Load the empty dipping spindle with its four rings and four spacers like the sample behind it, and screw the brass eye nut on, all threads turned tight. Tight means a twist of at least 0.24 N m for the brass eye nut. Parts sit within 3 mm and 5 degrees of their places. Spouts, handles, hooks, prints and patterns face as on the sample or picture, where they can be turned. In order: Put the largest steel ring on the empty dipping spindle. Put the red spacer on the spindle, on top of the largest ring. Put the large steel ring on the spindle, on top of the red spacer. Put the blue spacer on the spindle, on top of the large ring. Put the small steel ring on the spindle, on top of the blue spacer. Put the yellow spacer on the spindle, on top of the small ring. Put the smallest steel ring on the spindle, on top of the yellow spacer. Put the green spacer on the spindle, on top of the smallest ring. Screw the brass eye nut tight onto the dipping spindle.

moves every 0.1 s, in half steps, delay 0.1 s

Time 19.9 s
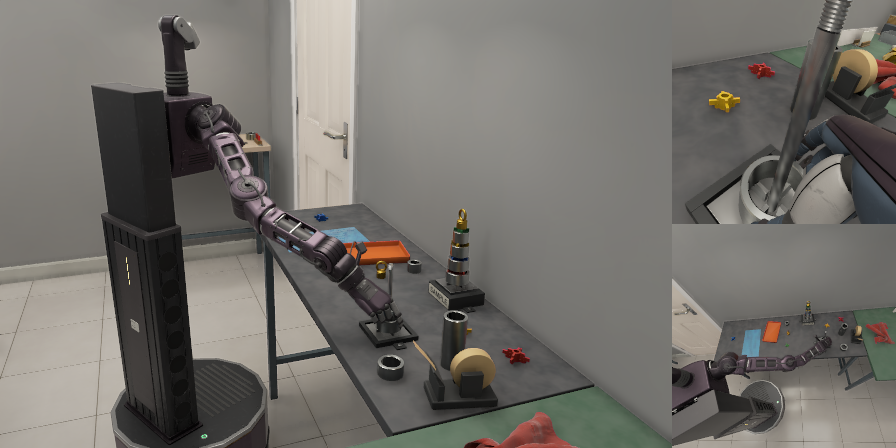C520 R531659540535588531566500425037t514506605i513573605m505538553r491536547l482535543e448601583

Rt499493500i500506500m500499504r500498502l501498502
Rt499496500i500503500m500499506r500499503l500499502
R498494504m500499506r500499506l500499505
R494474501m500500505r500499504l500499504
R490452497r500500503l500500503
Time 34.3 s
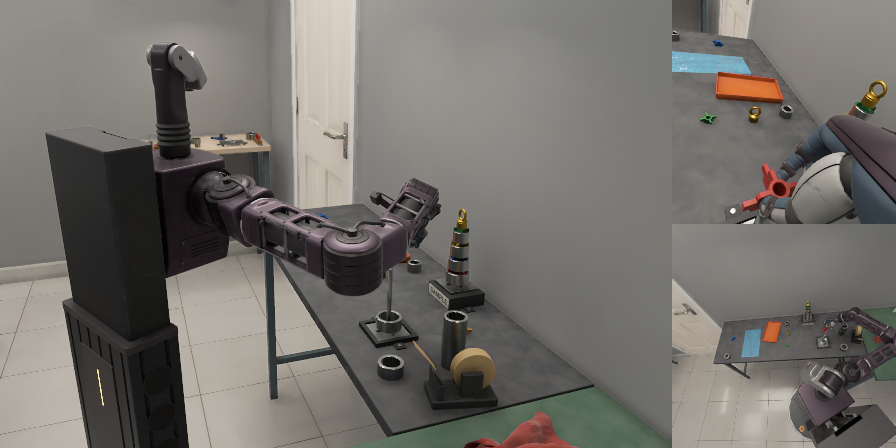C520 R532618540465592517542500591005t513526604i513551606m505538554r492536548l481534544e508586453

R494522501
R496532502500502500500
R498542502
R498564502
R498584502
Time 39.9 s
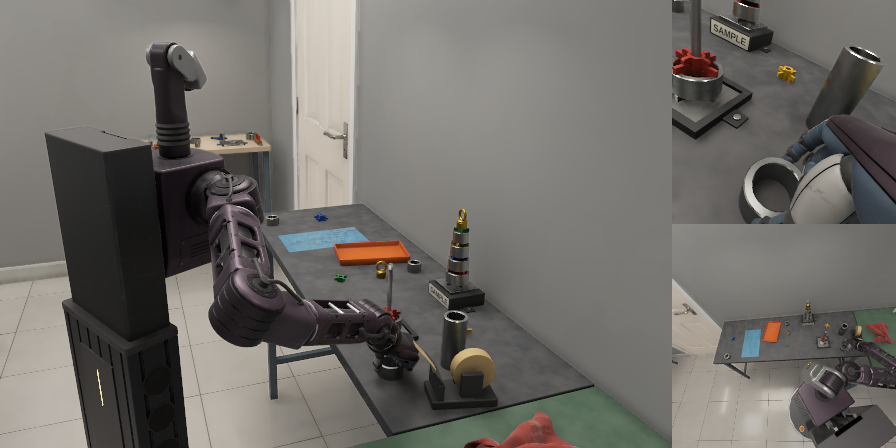C520 R530662500483593533590500544030t512510605i514569606m506536558r492534552l483533547e470596434

R500420504m500500497r500500498l500500498e485472493
R502398504500498500500e483470493
R511392511500496500500t503525495m500500498r500500498l500500498
R524398522500490500500
R545416542502484500500
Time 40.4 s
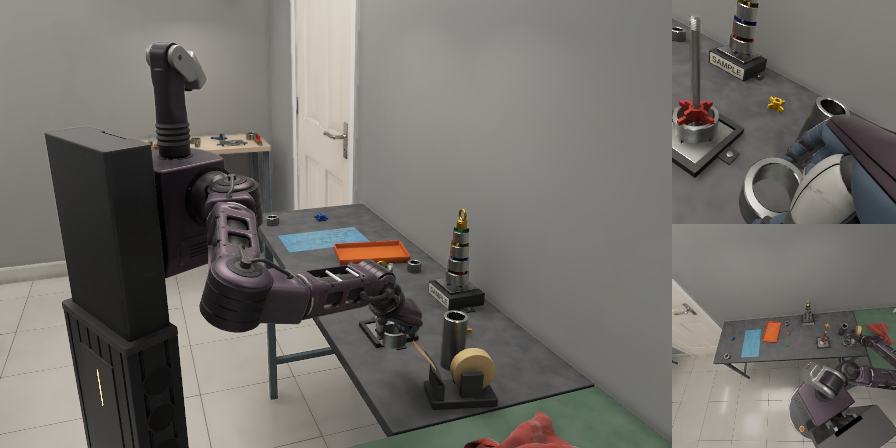C520 R531641501483593533589500545030t512510605i514569606m506536554r492534549l482534544e468588433

R559432557502478500500t504525495i501475494m500501499r499501499l500501499e586496523
R554438571500472500500e597500534
R535440583500466500500e597496542
R500446590500466498500e577494539
R470452590500468498500m500501499r500501499l500501500
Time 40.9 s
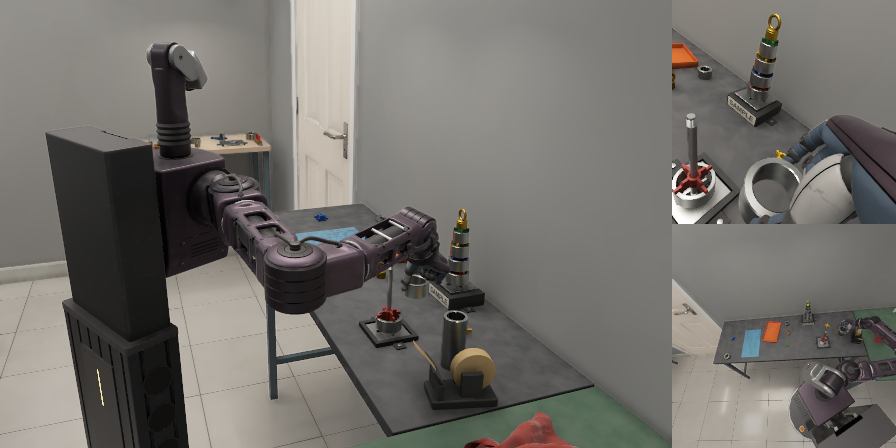C520 R543622516475593529577501564030t514510605i513568605m506537553r491535548l482534543e490585440

R449462584500470500500
R443476576500474500500
R460498565500480500500
R484516551502486500500
R497514530
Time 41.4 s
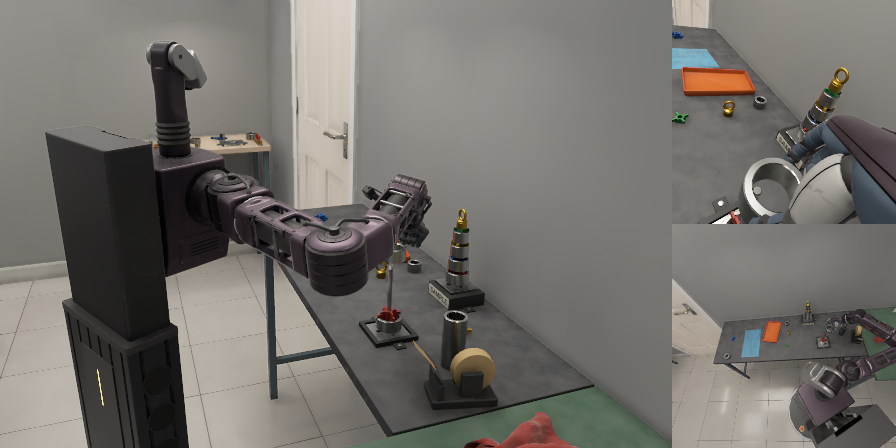C520 R532615537470593521558500581031t514510605i513568605m505538552r491536547l482535543e503583449

R499504510500498500500t501526495
hold
R498498500
R500502500
R500524500
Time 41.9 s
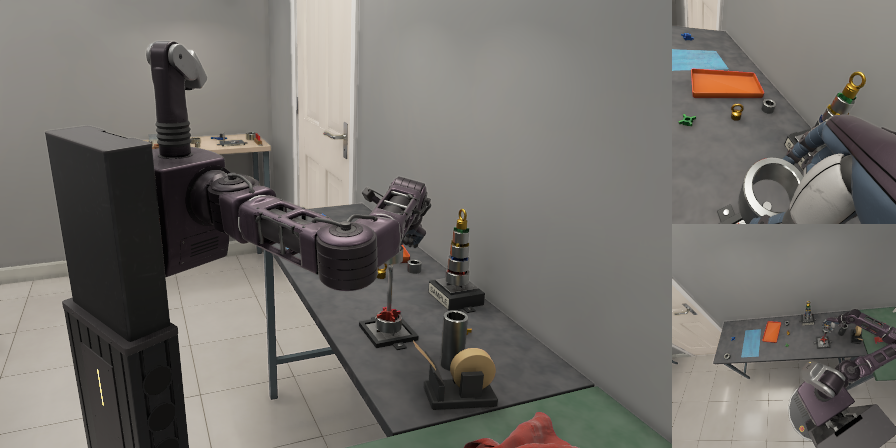C520 R532617540469593521555500583031t514510605i513568605m505538552r491536547l482535543e506583451

R500550500
R500570500
R500584500
R498588500e505508508
R498586500
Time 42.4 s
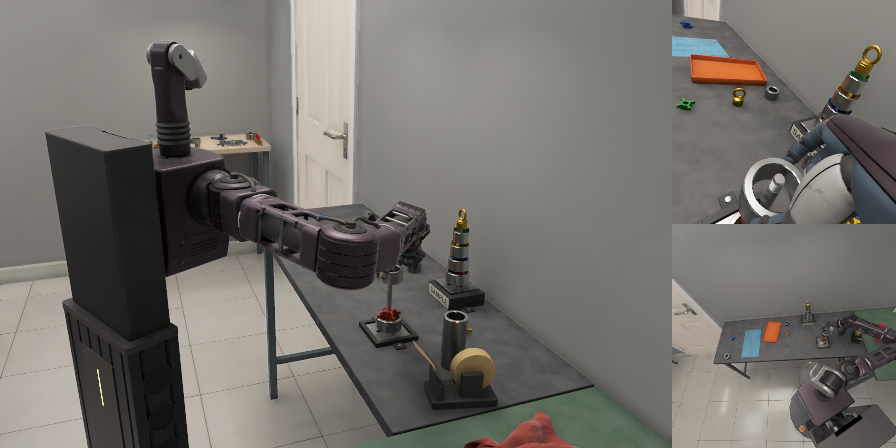C520 R532631540469593521555500583031t513510605i513568605m505538552r491536547l482535543e506583451

R498566502
R498548502
R498530502
R498518502t500520497i501481497
R498510500t500507500i500494500
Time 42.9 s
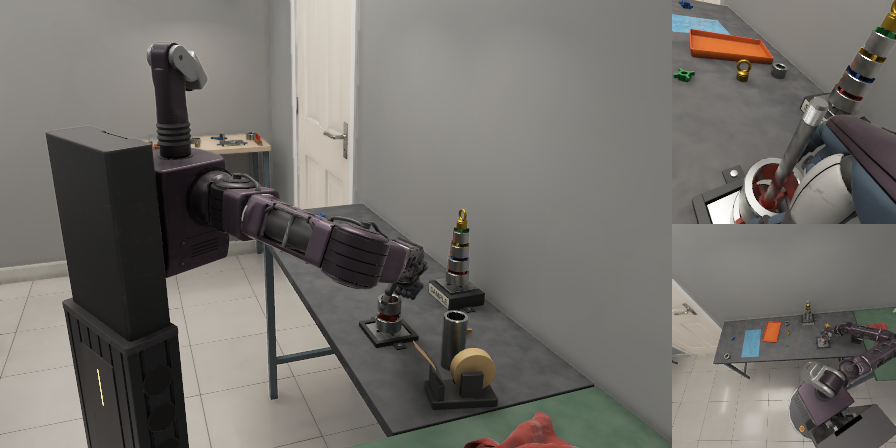C520 R532648540469593521555500583031t513510605i513568605m505538552r491536547l482535543e509584454

R498506502t500499500i500501500
R498502502t501497500i501503500
Rt500495500i500505500
Rt500493500i500507500m500499504r500500503l500498502
Rt500496500i500504500m500499505r500499503l500499502
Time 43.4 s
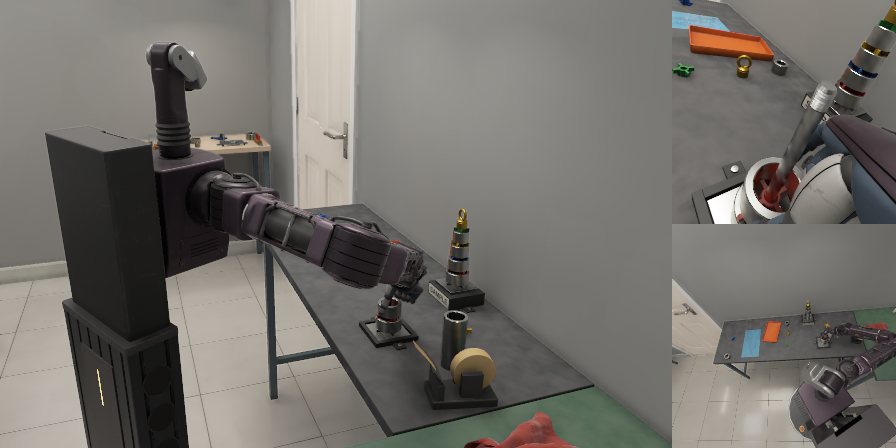C520 R532650540469593521555500583036t513506605i513572605m505538552r491536547l482535543e509584454

R500494502t500499500i500501500m500500505r500498506l500499503
R502474500i500499500m500500505r500500503
R506450497t499501500m500500505r500500503l501498503
R511422493m500499504l501499503
R515400491r500500502l501499502
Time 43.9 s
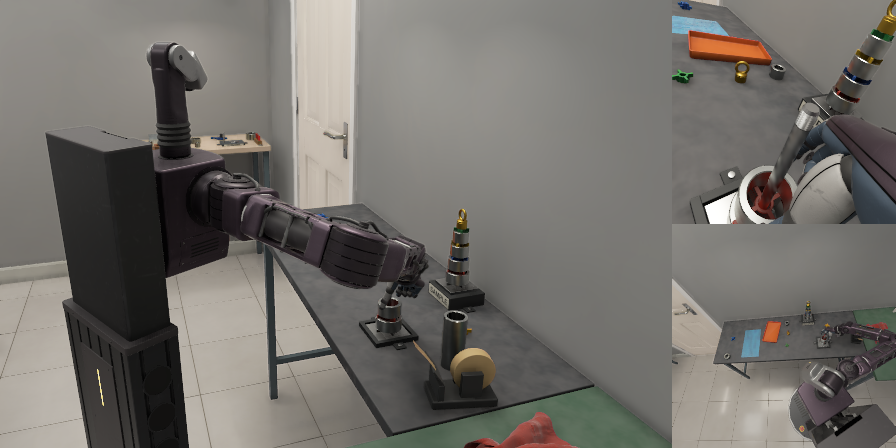C520 R533645539469593521555500583041t513503605i513575606m506537560r492535553l482533547e508584453

R515392489l500500502
R515396489r500500501e490502495
R513412493r500499501e498506498
R510434495
R504466498
